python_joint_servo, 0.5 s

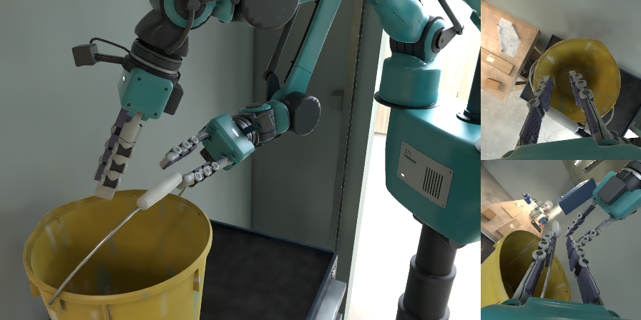R joints -20 56 151 102 21 -144, 747 176 1325, 76 65 7, 44 -59 68, 25. L joints 3 53 96 5 64 -9, 854 201 1345, 44 -5 -90, -9 -100 2, 34. Torso joints 453. Camera 891 794 1652, -32 -83 -45, -93 36 0
right.servo_j([-0.350, 0.978, 2.638, 1.774, 0.362, -2.513])
right.gripper.move(0.025)
left.servo_j([0.051, 0.924, 1.675, 0.084, 1.118, -0.159])
left.gripper.move(0.034)
torso.move(0.453)

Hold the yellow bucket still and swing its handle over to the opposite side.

right.servo_j([-0.350, 0.978, 2.638, 1.776, 0.361, -2.515])
left.servo_j([0.236, 0.922, 1.733, 0.257, 1.089, -0.499])
